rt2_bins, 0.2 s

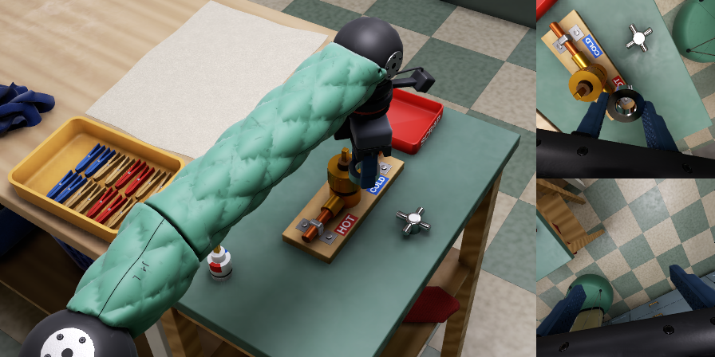R 674 -586 296, 0 0 -100, 0 -100 0, 110. L 671 -18 154, 1 0 -100, -88 48 0, 44. Base. Camera 125 490 943, 58 -36 -73, -60 -80 -8

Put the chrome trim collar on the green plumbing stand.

0 128 128 128 128 128 128 0 109 134 95 128 128 128 176 128 128 128
